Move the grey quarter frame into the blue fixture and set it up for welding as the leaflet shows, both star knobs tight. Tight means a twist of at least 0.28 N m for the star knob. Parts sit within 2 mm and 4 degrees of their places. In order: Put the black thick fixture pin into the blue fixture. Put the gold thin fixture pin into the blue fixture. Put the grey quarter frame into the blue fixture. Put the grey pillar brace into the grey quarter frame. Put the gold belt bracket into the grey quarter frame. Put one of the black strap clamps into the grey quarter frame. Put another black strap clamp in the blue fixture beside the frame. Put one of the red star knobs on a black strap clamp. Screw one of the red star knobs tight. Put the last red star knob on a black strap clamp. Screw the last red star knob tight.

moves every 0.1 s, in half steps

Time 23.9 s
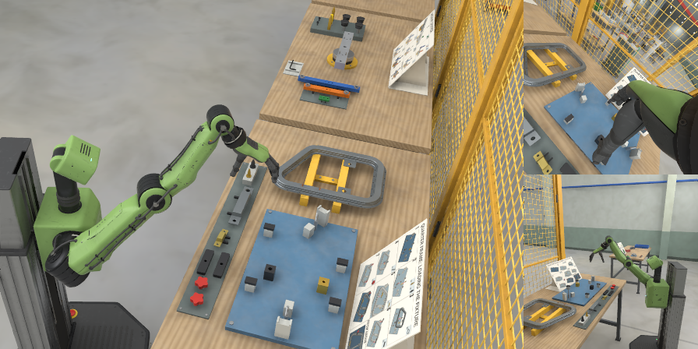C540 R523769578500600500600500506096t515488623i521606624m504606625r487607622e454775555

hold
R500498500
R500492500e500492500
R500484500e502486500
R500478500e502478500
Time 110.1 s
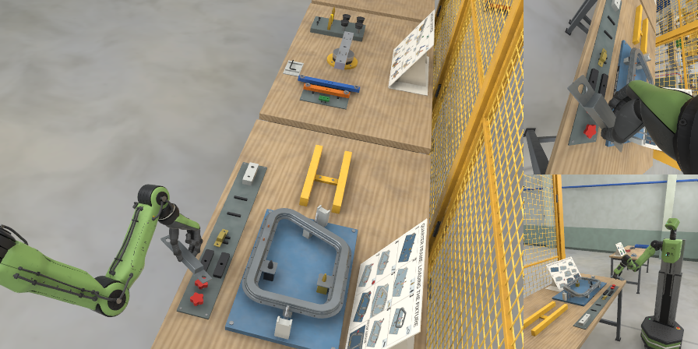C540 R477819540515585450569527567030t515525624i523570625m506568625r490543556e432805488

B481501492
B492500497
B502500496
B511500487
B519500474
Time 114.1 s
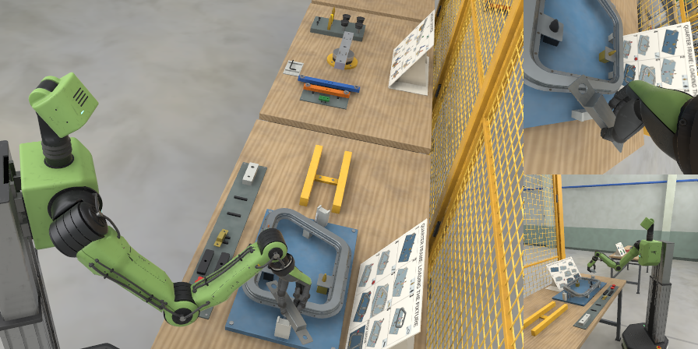C540 R553819501500587451577531556030t515524624i523570625m506568625r490543556e480807486

R521500630501438496500
R519500631499438492500
R519500631499438490500
R517502629498440488500
R512510621496444486500
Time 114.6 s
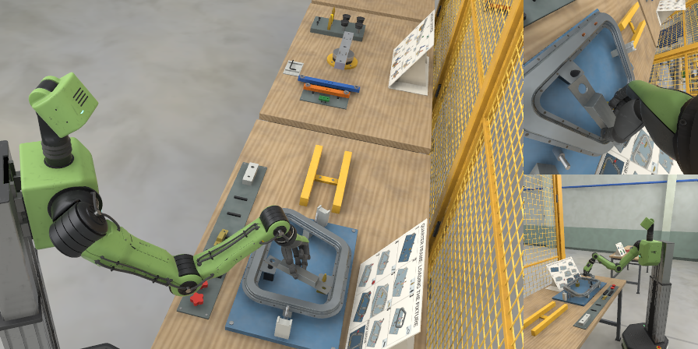C540 R560820534533585459538528588030t515524624i523570625m506568625r490543556e479804507

R508522608496452484500
R503534572498468488500
R499540534499486494500
R497530510t500517496
hold
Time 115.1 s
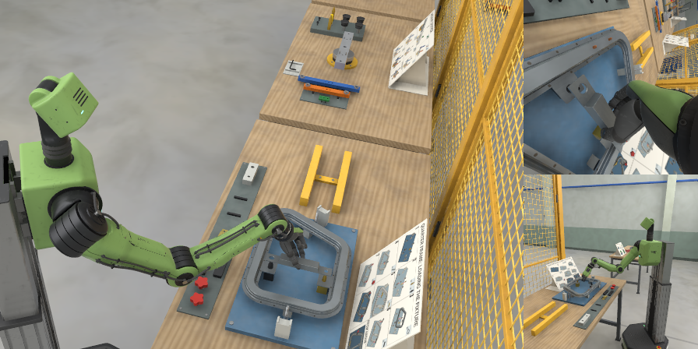C540 R562827548546582466521528594030t515524624i523570625m506568625r490543556e475804515

R498500500500500500500
hold
R498500500
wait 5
R500498498
hold
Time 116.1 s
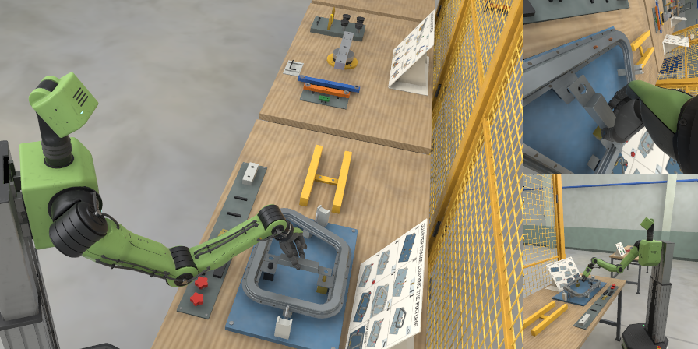C540 R561827548546582465521528594030t515524624i523570625m506568625r490543556e475804515

hold
hold
R498508500e492492497
R500516500502500498500
R500518498
R500518498500500500500
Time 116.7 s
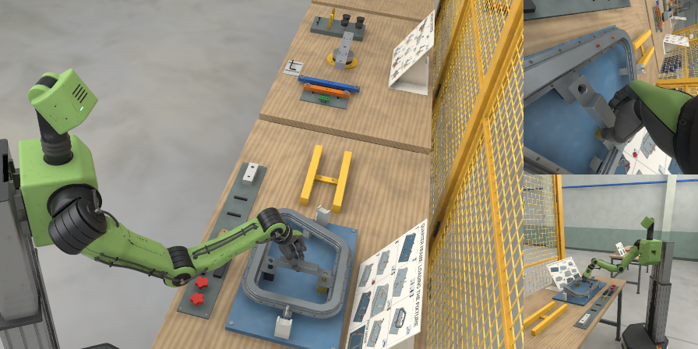C540 R561830547546582466522527594030t515524624i523570625m506568625r490543556e473804514

R500516500
R498516500500500500500
R498508500
hold
hold
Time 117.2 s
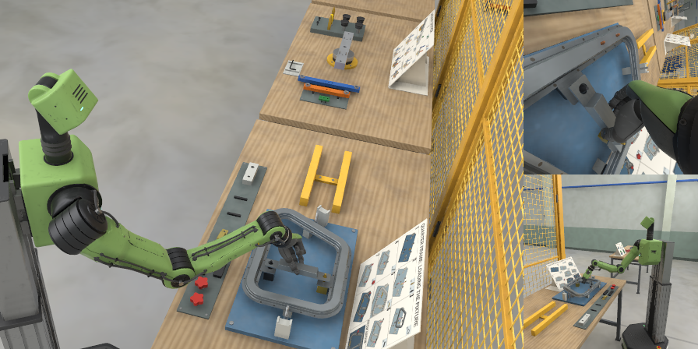C540 R561833547546582465522527594030t515525624i523570625m506568625r490543556e473804514

R500508500e496488499
R500514500
R498518500
R498518498
R500508498
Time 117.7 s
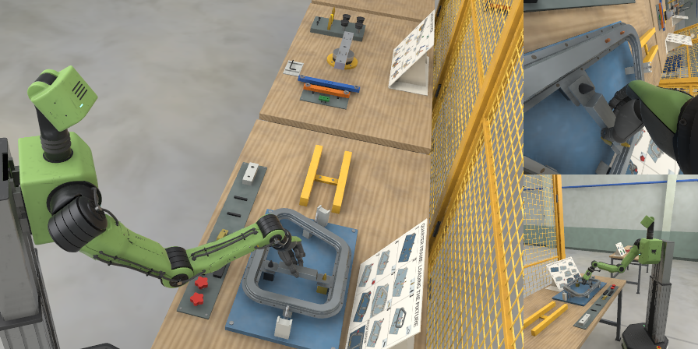C540 R561837547546582465522527594030t515524625i523570625m506568625r490543556e472803514

hold
hold
Rt500508498i500495499m500496499
Rt500501500i501500500m500500501
Rt500499500i500502500m500502500
Rt500498500i500503500m500503500
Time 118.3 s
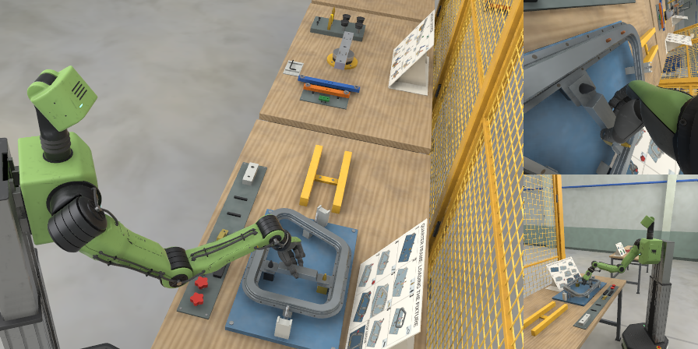C540 R561837547546582465522527594034t515522625i524572626m506570626r490543556e472804514

Rt500497500i499504500m500504499
R500500500t500492500i500507500m500508500r500499502
Rt500491500i500507500m500509500r500499505
Rt500494500r500499505
Rr500499506
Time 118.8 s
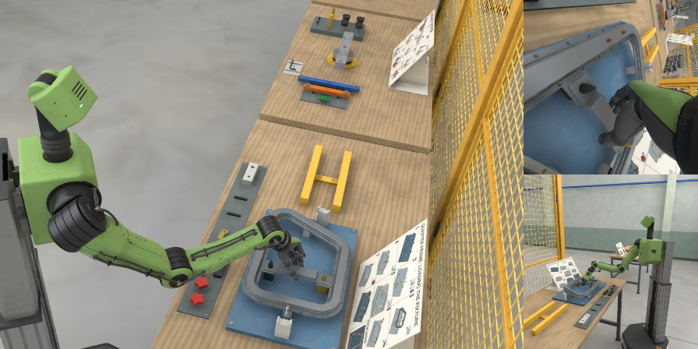C540 R561837547546582465522527594051t515514625i523580626m506580625r490541560e472804513

Rr500499505
hold
Rr500500502
R500488500r500500501
R500472500
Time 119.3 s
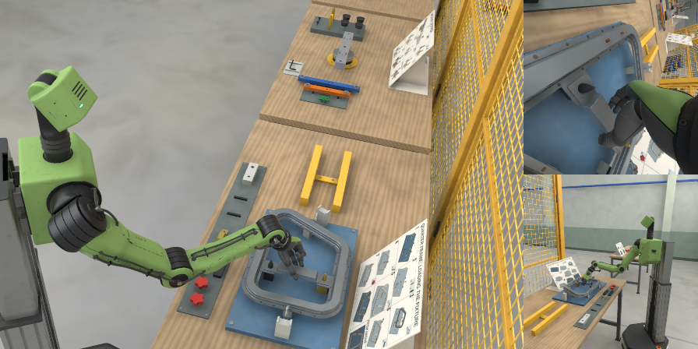C540 R561836547546582465522527594052t515513625i523581626m506580625r490540566e472803513

R502452502
R500438502
R500434500
R500442498
R500458498
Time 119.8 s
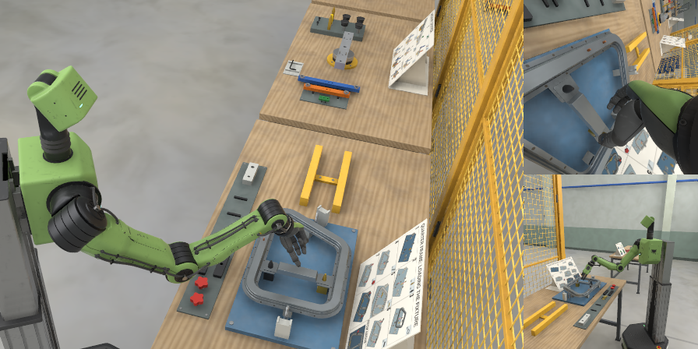C540 R561822547546582466522527594052t515513625i523581626m506580625r490540566e475800515

R500480500
R500494500
hold
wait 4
Rt500499500i500501500m500499500
Rt500494500i499507501m499489495
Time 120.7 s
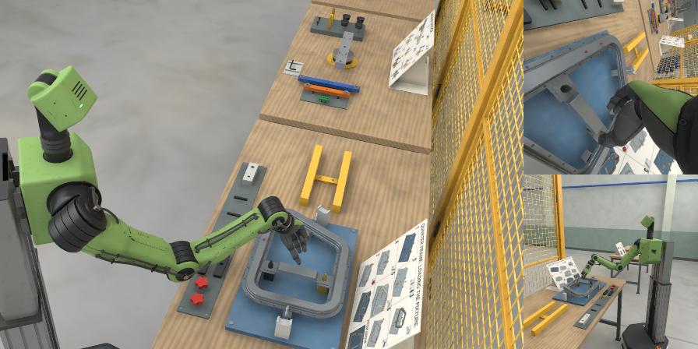C540 R561819547546582466522527594053t515513625i523581626m506580625r490540566e476799515

Rt500485501i495516501m499471479
Rt500479499i494518499m500466460
Rt500482498i494516497m501478458
Ri496510497m501492476
Rt500495499m501498492
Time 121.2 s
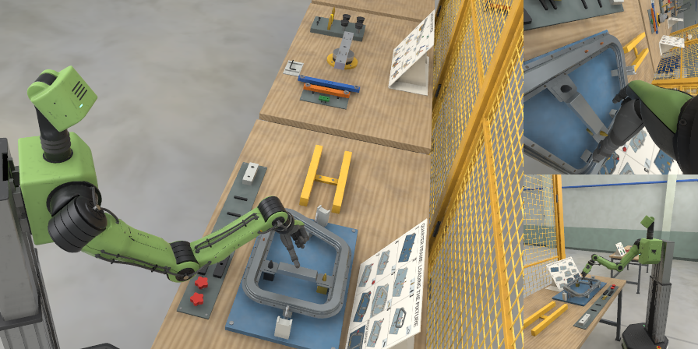C540 R561819547546582466522527594069t515490624i516604624m506544579r490540566e476799515

Rm500500495
hold
hold
B495500501
B486500502
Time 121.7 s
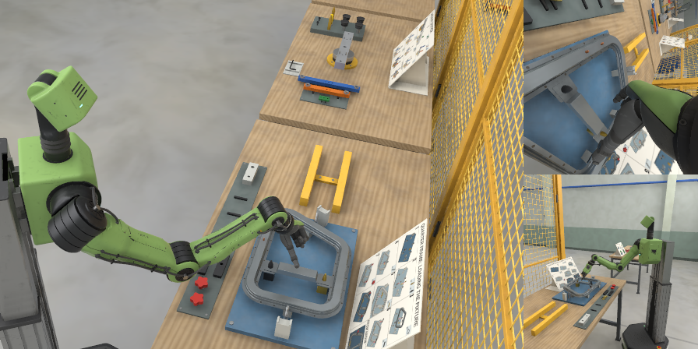C540 R561820547546582466521527594072t515488623i515606623m506544574r490540566e475799515

B476500504
B467500505
B459500506
B452500507
B445500509
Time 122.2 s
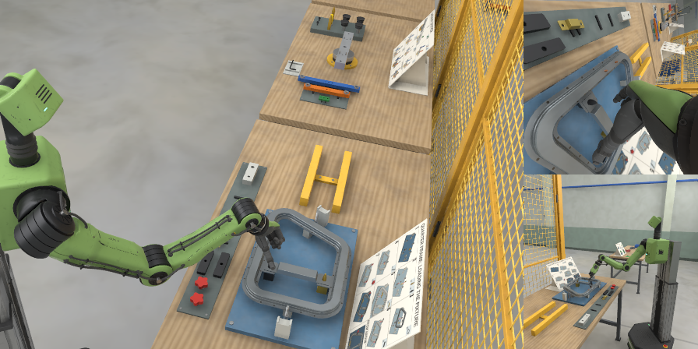C540 R540819544547582467519527594072t515488623i515606623m506544574r490540566e458799511

B439499511
B435499512
B431499511
B429499511
B428499512
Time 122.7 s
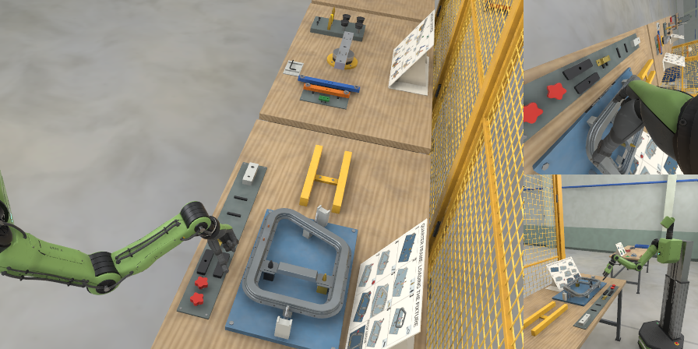C540 R505819538548582469515527595072t515488623i515606623m506544574r490540566e426799501

B429499511
B431499511
B434499511
B438500510
B444500508
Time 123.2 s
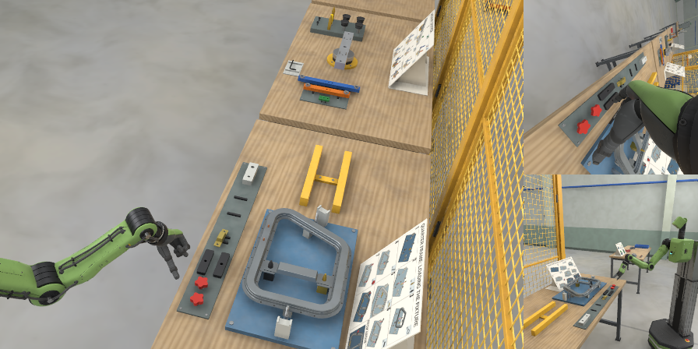C540 R472819529550582471512527596072t515488623i515606623m506544574r490540566e393799490

B450500509
B458500509
B466500506
B475500504
B484500503
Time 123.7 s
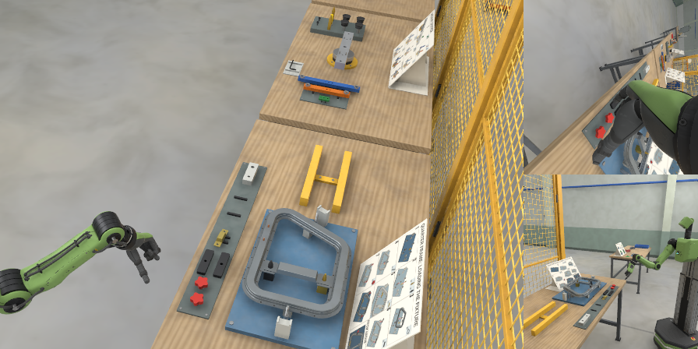C540 R454819525550582472509527596072t515488623i515606623m506544574r490540566e374799483

B494500503
B505500507
B517500518
B528501532
R504504506 B539502546
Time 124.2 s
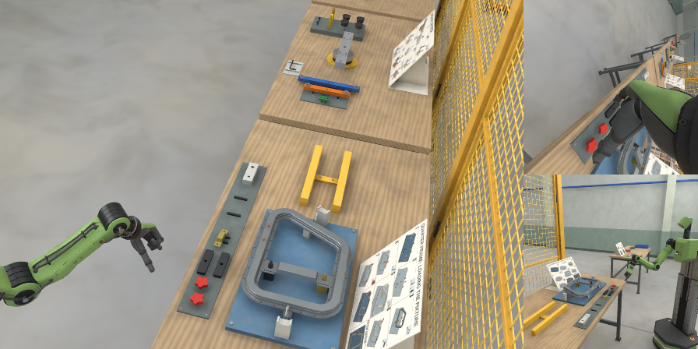C540 R456819539552582476503527596072t515488623i515606623m506544574r490540566e378799489

B549502556
R503502506 B556503563
B562504571
R499502504500498500500 B566505576
B567505576
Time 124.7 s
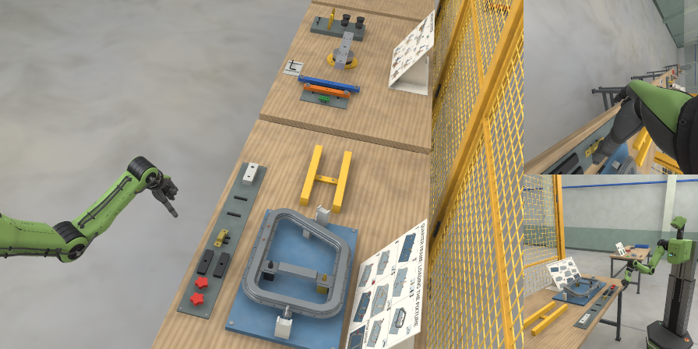C540 R462819598557582490478527594072t515488623i515606623m506544574r490540566e397799527

R497500503 B567505575
R497498501500500500500 B564504571
R498498499 B560504566
B553503560
B545502550
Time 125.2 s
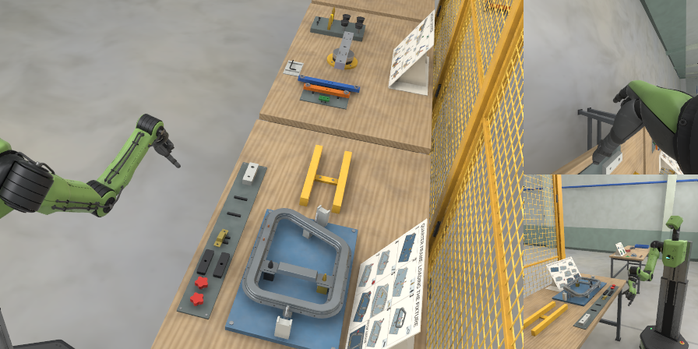C540 R452820656557582504456527585072t515488623i515606623m506544574r490540566e407799572

R498496496 B534502538
R499496494 B523501526
B511501512
R500496493
hold
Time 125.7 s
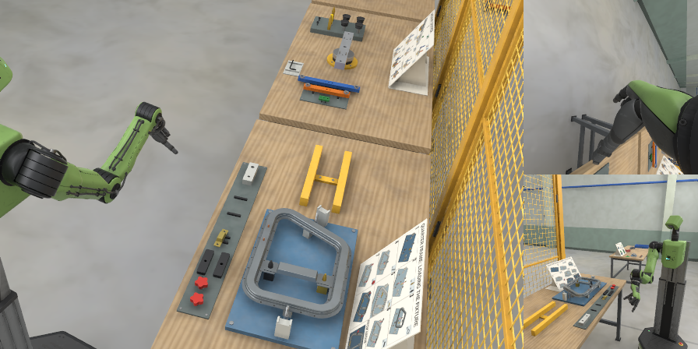C540 R448819669557582507451527583072t515488623i515606623m506544574r490540566e408799587

hold
R499500502500500500500
hold
hold
hold
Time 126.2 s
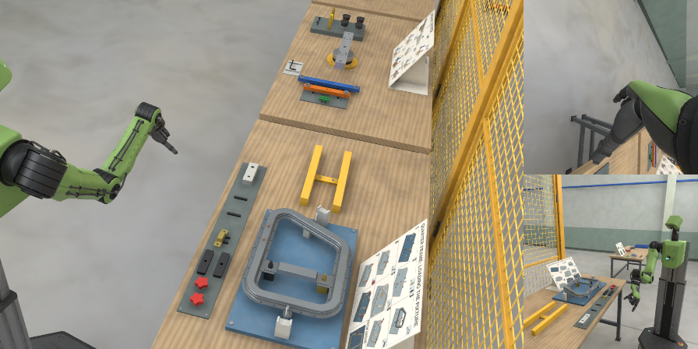C540 R448819669557582507450527582072t515488623i515606623m506544574r490540566e408799587

hold
hold
B500500500
hold
hold
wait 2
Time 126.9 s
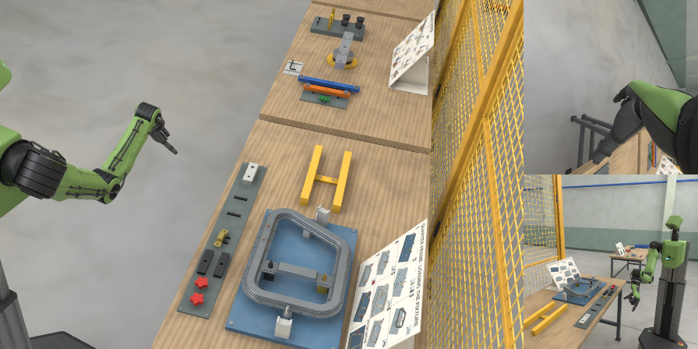C540 R448819669557582507450527582072t515488623i515606623m506544574r490540566e408799587

R510502490502512504500t500505501i500492502
R521504475505526511500t500513501i500482502
R533504462507540515500t500515501i500483501
R539504454509550519500i500488500
R541504451512554521500i500488500
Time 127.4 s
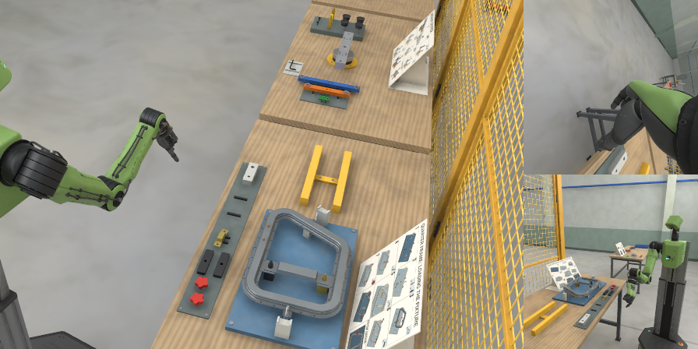C540 R455820660547588496476517596046t515504625i515586625m506544574r490540566e412802582

R541502451513556519500t500503498i500487500
R541502448513554519500t500510500i500489500
R541502448514554518500t500512500i500495500
R542502446515554516500t500512500
R543502445515556516500t500501500i500496500
